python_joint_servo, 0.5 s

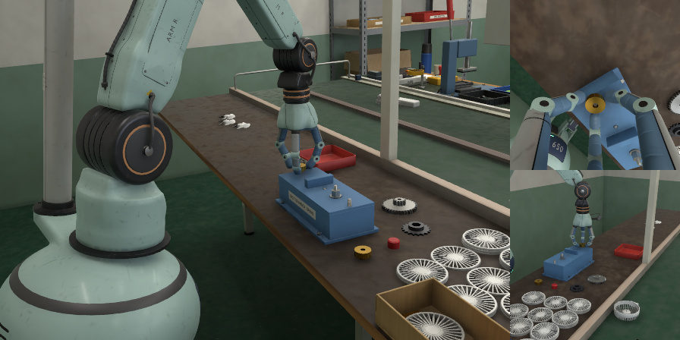R joints -11 13 116 -3 40 90, 394 81 86, -1 0 -100, 22 -97 0, 35, tips 0 -25 146, 22 13 147, -22 13 147. Torso joints 155. Camera -306 -776 466, 53 78 -33, 82 -58 -7
arm.servo_j([-0.196, 0.229, 2.018, -0.054, 0.706, 1.578])
arm.gripper.move(0.035)
arm.move_thumb(0.000, -0.025, 0.146)
arm.move_index(0.022, 0.013, 0.147)
arm.move_middle(-0.022, 0.013, 0.147)
torso.move(0.155)

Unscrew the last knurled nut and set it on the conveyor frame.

arm.servo_j([-0.198, 0.228, 2.020, -0.060, 0.703, 2.748])
arm.gripper.move(0.025)
arm.move_thumb(0.000, -0.021, 0.146)
arm.move_index(0.017, 0.010, 0.147)
arm.move_middle(-0.017, 0.010, 0.147)
